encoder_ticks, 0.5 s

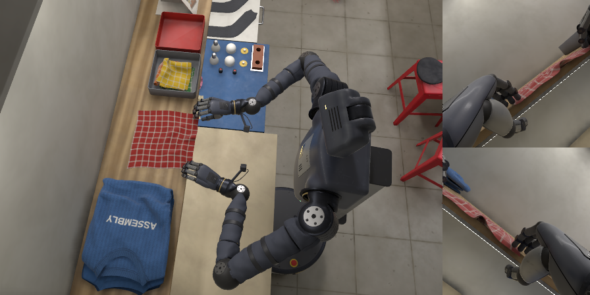R joints 12 56 -46 122 -45 -36 91, 533 -187 402, 75 18 -64, 60 21 77, 35, tips 15 22 124, 21 73 125, 4 72 125, -13 72 122, -28 75 109. L joints 63 38 -107 122 -39 -76 105, 518 47 403, 74 -20 -64, -61 19 -77, 35, tips 15 -22 124, 21 -72 126, 4 -72 126, -12 -72 122, -28 -75 109. Torso joints 933. Base. Camera 326 516 1784, 6 -39 -92, -98 -19 1
2187,2685,1528,3439,1534,1640,3080,35,15,22,124,21,73,125,4,72,125,-13,72,122,-28,75,109,2761,2485,826,3431,1607,1183,3237,35,15,-22,124,21,-72,126,4,-72,126,-12,-72,122,-28,-75,109,933,0,0,2048

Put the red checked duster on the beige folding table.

2165,2673,1547,3434,1480,1649,3111,21,15,28,124,21,65,125,4,65,125,-13,66,122,-28,68,109,2760,2484,828,3431,1597,1179,3235,24,15,-26,124,21,-68,126,4,-69,125,-12,-66,122,-28,-67,109,932,0,0,2048
